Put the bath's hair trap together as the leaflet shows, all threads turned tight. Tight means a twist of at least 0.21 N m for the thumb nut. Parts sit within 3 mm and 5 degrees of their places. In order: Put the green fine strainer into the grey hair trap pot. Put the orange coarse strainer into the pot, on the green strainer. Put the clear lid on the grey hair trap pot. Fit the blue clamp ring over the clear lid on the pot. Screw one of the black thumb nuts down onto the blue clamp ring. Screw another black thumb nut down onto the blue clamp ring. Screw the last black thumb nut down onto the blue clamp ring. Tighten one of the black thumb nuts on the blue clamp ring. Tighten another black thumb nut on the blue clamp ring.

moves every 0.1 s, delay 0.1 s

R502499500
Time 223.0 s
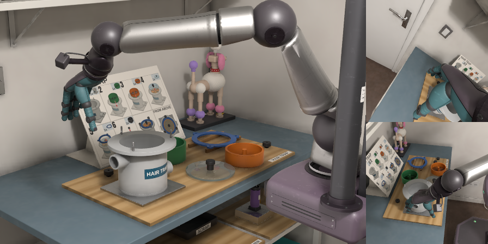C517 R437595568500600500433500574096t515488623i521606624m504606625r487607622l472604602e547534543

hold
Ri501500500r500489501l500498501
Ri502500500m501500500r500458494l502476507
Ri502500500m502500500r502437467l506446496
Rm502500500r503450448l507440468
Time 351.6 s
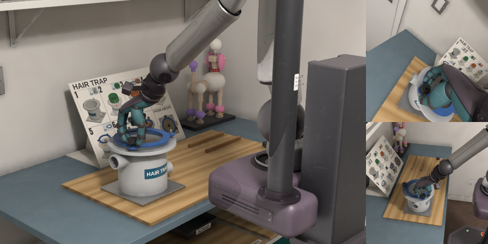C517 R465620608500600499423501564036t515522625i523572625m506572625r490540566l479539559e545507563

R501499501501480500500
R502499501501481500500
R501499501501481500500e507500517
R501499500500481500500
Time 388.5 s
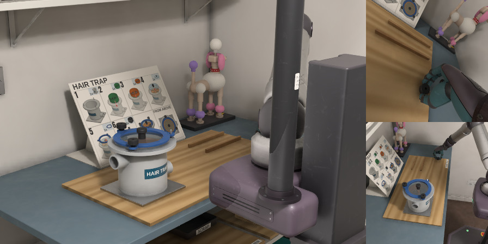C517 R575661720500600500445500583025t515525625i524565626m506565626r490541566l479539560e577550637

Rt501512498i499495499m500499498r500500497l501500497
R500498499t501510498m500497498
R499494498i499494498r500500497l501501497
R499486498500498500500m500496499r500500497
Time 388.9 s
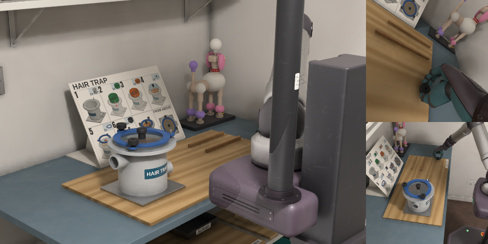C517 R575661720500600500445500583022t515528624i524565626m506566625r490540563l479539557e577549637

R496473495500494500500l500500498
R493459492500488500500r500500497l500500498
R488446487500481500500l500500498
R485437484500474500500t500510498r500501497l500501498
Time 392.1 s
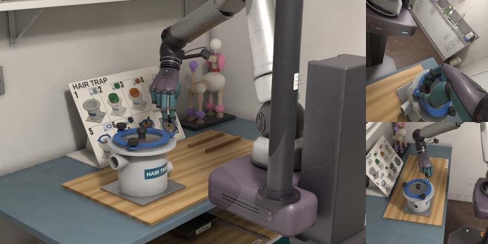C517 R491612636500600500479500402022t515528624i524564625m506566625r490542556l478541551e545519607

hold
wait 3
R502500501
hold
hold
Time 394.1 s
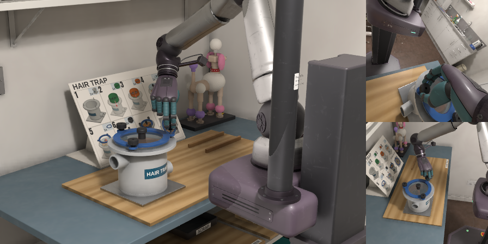C517 R491618636500600499498499400022t515528624i524564625m506566625r490542556l478541551e542522612

R502501500500474500500
R502500500500475500500
R502500500500475500500
R501500500500475500500
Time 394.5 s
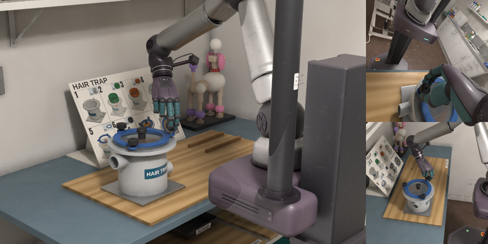C517 R491618637500600499526499403022t515528624i524564625m506566625r490542556l478541551e539524614

R500500499500476500500
R500500499500483500500
R501500499500490500500t503512497m500495498r499501500
hold
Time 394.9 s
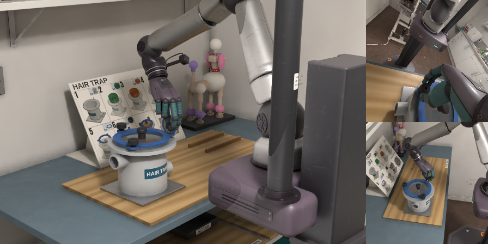C517 R491618636500600499546499411022t515528624i524564625m506565625r490542556l478541551e537525614

hold
hold
R501501499t501513496i499493498m499495498
R501502499t501514496i499492498m499494498
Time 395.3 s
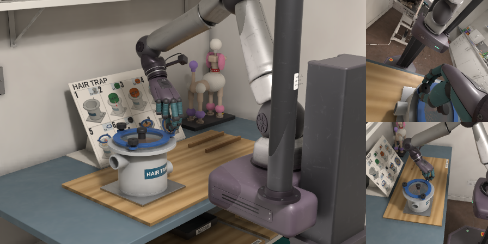C517 R491618636500600499547499412022t516528624i524564625m506565625r489543556l478541551e537525614

R501504499t501515496
R501504500500504500500m500494498
R502503500500523500500t500514496
R502501499500545500500t500515496
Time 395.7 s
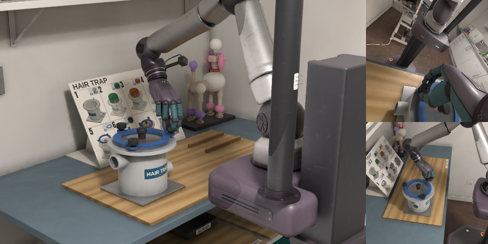C517 R491620636500600499542499409021t516528624i524563625m505565625r489543556l478541551e537526615

R502500499501562500500
R502500499500571500500e525481480
R501500499500574500500
R501500499500575500500
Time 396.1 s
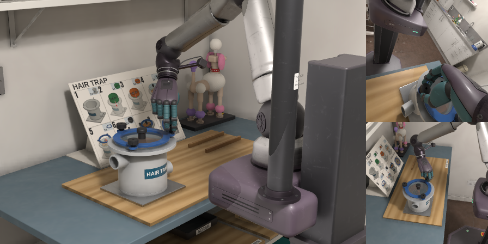C517 R491620636500600500474500404021t514528624i524563625m505565625r489543556l478541551e545520610

R501500500500575500500t504515496
R501500500500575500500
R501500500500575500500
R501500500500576500500
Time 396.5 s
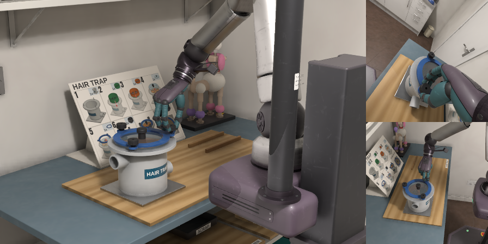C517 R491620636501600500412500453021t515528624i524563625m506565625r489543556l478541551e551513596

R502500500501576500500
R502500500501573500500
R502500500501560500500
R502500500501545501500
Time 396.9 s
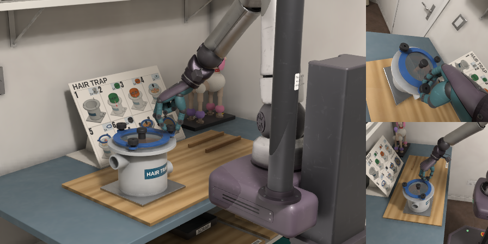C517 R491620636501600499404501529021t515528624i524563625m506565625r489543556l478541551e554508579

R502500500501533500500
R502501499501527500500
R502501499500524500500
R502500499500523500500
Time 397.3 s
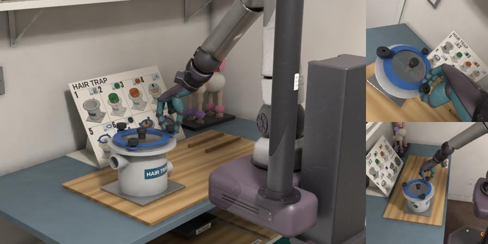C517 R491620636500600500420501560021t515528624i524564625m506565625r489543556l478541551e554507573

R502501499500522500500
R501501499500520500500
R501501499500519500500
R501500500500518500500
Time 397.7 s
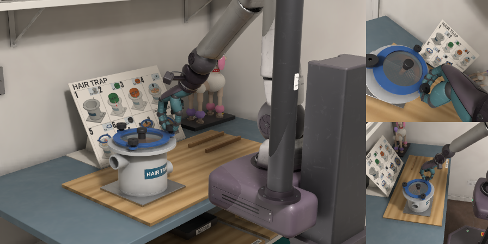C517 R491620636500600499435500576021t515529624i524564625m506566625r489543556l478541551e552506569

R502500500500518499500
R502500500500518499500
R502500500500518499500e484501487
R502500500501518499500
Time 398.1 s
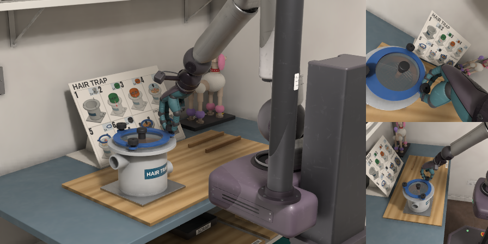C517 R491620636500600499452501587021t515529624i524564625m506566625r489543556l478541551e548507566

R502501500501523499500
R502500500501534499500
R502500500500546499500
R502500501501558499500
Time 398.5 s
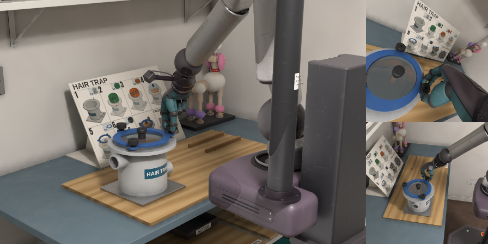C517 R491620636500600499482501598021t515529624i525564625m506566625r489543556l478541551e540508560

R502500501501566499500
R502500500501571499500
R502500500500574499500
R502500500499575499500
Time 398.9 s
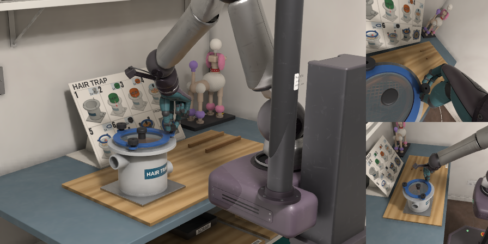C517 R491620637499600500553500585021t516528624i524563625m506565625r489543556l478541551e520515554

R502500499499575499500
R502500499499575499500
R502500499499574499500
R502501499499574500500
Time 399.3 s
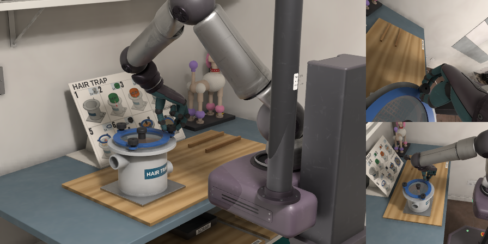C517 R491620637500600501598500519021t515528624i524563625m506565624r489543556l478541551e501527558

R502500499499574500500
R502500499498575500500
R501500499498573500500
R501500500498557500500
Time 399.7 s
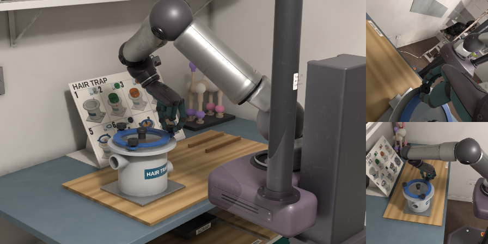C517 R491620636500600501582500442021t515528624i524563625m506565624r489543556l478541551e492536572

hold
hold
hold
hold
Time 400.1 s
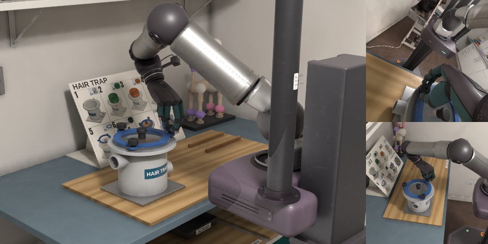C517 R491620637501600500562499421021t515528624i524563625m506565625r489543556l478541551e491539577

hold
R502500499500496501500t501509498i499496499m500497499
R502499498500488501500t500501500i500499500m500499500
R502499498500469501500t500498500i500502500m500502500
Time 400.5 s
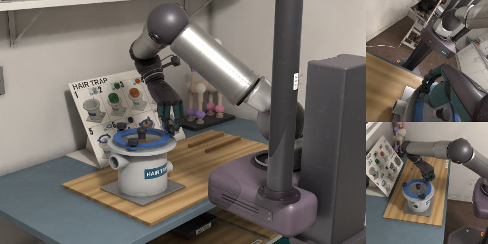C517 R491620636500600500564500423022t515527625i524563625m505565625r489543556l478541551e491538576

R502499499500450500500t500497500i500504500m500504500
R502499499500435500500t499495500i500508500m500507500r500499501l500499501
R502499500500428500500m500504500r500500503l500499504
R502499500500425500500m501502501r500498506l500499503
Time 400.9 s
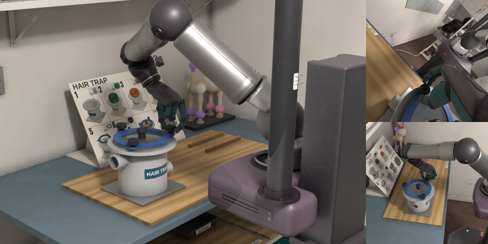C517 R491620636499600500596500473034t515522625i524570625m506571625r490542558l478541553e495533566

R501499501500424499500t500500499i499501500r500499503l501499505
R501499501500424499500t500501500m500501500r501497504l501499504
R500499501500424500500r501498503l501499504
R500499500500425500500r500499503
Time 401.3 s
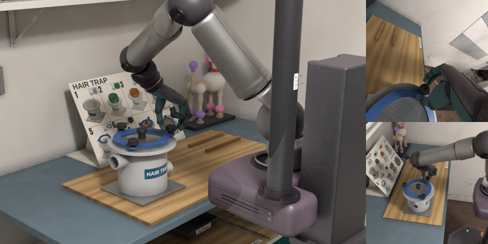C517 R491620637500600499585500552035t515522625i524572625m506572625r490539563l478539558e508522555

R500499500501425500500
R500500499501425500500r500501501
R500500499500426501500r500501501
R500500498500436501500r500501501
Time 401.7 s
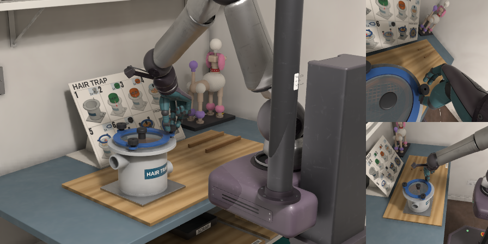C517 R491620637501600499521501598035t515522625i524572625m506572625r490540565l479539559e529511555

R500500498500447501500r500500501
R500500498500457501500
R500500499500462501500
R501499500500469501500
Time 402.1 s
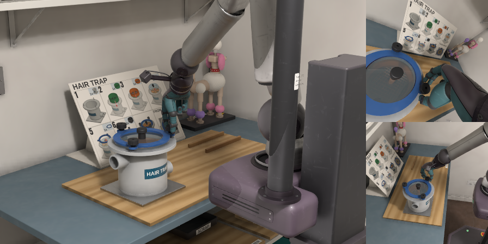C517 R491620636501600498467502594035t515522625i524572625m506572625r490540566l479539559e543507562

R502498501501475501500
R502498501501480501500
R501499501501482500500
R501499500500482500500
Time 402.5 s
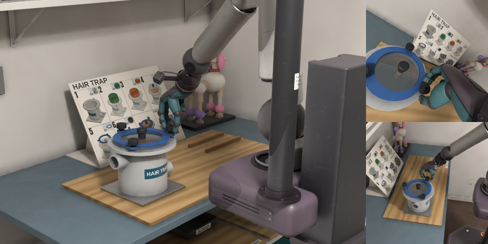C517 R491620636500600499444501583035t515522625i523572625m506572625r490540566l479539559e549506567

R501499500500482500500
R501499500500482500500
R501499500500482501500
R501499500500481501500
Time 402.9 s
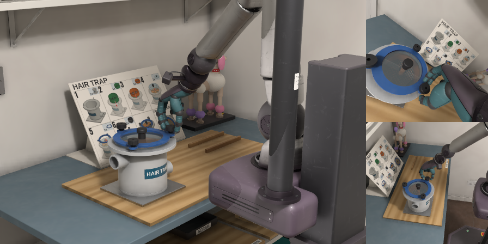C517 R491620636501600499429501571035t515522625i523572625m506572625r490540566l479539559e552506571

R501499500500476501500
R500499500500471501500
R500499500500467501500
R500498500501463501500
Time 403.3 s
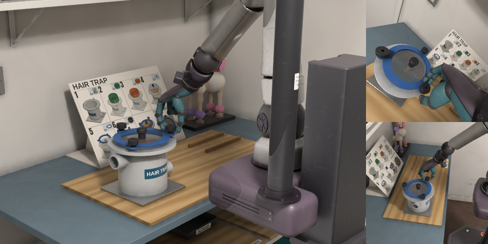C517 R491620636501600499412501548035t515522625i523572625m506572625r490540566l479539559e554507576

R500499500500453501500
R500499500500441501500
R501500500500432501500
R502500500500427501500
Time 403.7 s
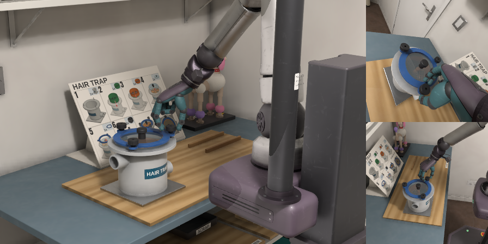C517 R490620636501600500400501492035t515522625i523572625m506572625r490540566l479539559e553509587

R503500499500426501500e485522555
R503500499500425500500
R502500499499425500500
R502500499499425499500
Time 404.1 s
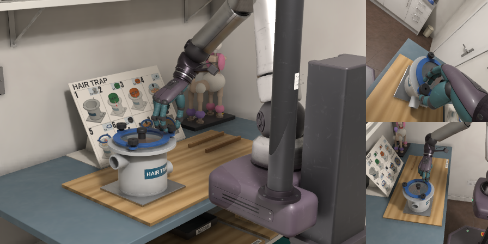C517 R491620636499600500438500422035t515522625i523572625m506572625r490540566l479539559e548516604

R502500499500426499500
R502500500500426499500
R502500500500426500500
R501499500500429499500
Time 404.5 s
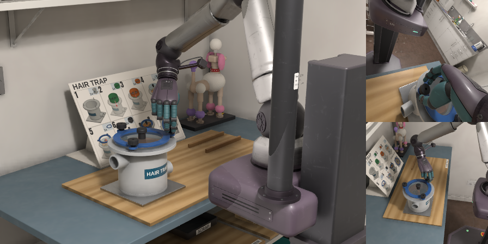C517 R491620636500600500514500401035t515522625i523572625m506572625r490540566l479539559e540524613

R501499500500448499500
hold
hold
hold
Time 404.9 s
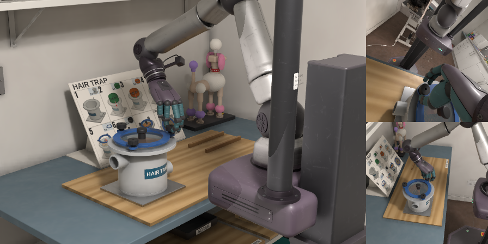C517 R491620636500600499556499417035t515522625i523572625m506572625r490540566l479539559e536526615

R501500499500499500500
hold
hold
Rt500506500i500495500m501496500
hold
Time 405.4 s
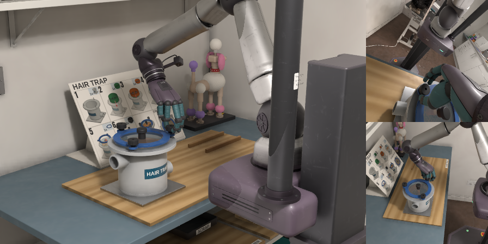C517 R491620636501600499557499418033t515523625i523570625m506571625r490540566l479539559e536526615

Rt500506500i500495500m500496500
Rt500500499i500496500m500496500
R501499499t500503499i500499500m499500500
Rt500508498i500498499m500499499r500500499
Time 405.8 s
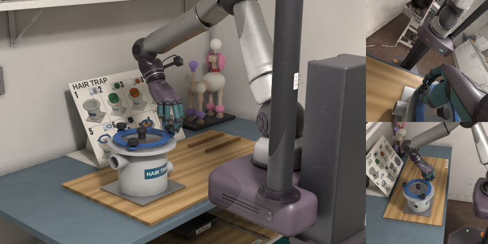C517 R491620636501600499557499418026t515525625i524565625m506567625r490540566l479539559e536526615

Rt501513498i500496499m500497499r500500497l500500498
Rt501513497l501500497
R501499499500504501500t501513497i499496499m500497499r500500497
R500499499501511501500t501514496i499495498r500500497l501501497
R500499498501527501500t501515496m500496498r500500497
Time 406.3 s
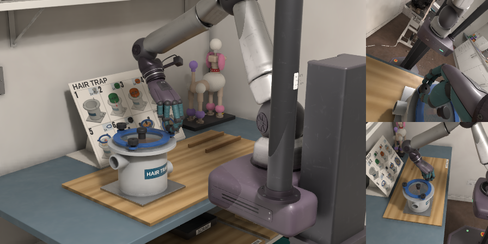C517 R491620636500600499555499417023t515527625i524564625m506566624r490540562l479539556e536526615

R500499498501545500500r500500497l500500498
R500499498500561500500r500500497l500500498e520488490
R500499498500570501500l500500498
R500499499500573501500r500501498l500501498
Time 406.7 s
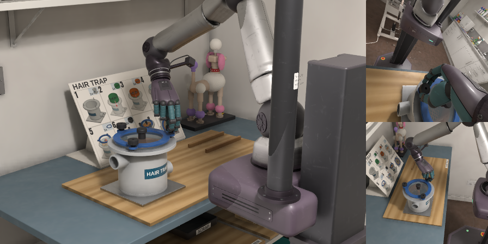C517 R491620636500600501511501401022t515528624i524564625m506565624r491540559l479540553e541523612

R500499499499574501500
R499499499499575501500
R499499500499575501500r499501499l500501499
R499499500500575501500
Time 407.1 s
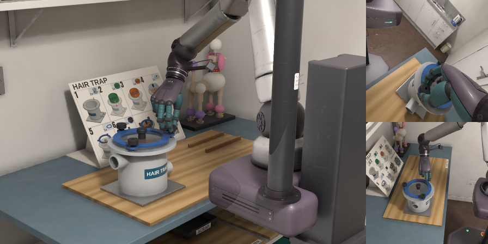C517 R491620636500600500436500423022t515528624i524564625m506565624r491541557l479541552e549515602

R499499500500575501500
R500499500500575501500r500502499
R500499500500575500500
R501499500500567500500
